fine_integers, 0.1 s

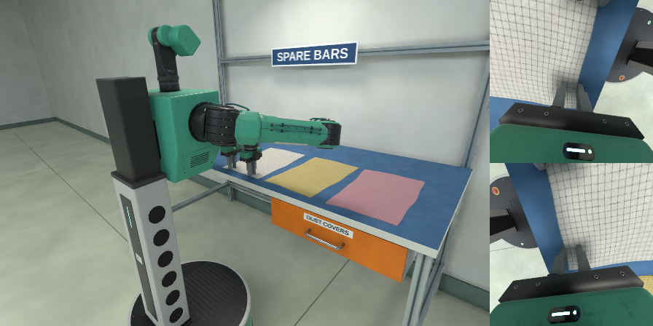R 402 -62 815, 0 1 -100, 100 -1 0, 20. L 403 78 815, -1 1 -100, -100 0 1, 20. Base. Camera -482 -887 1332, 67 65 -36, 69 -73 -5
40175,-6152,81469,-22321,-22036,-44,1980,40294,7763,81466,-22164,22252,146,2031,0,0,0

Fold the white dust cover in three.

40153,-6150,81233,-22324,-22033,-44,1980,40280,7768,81244,-22166,22252,148,2031,3,-14,0
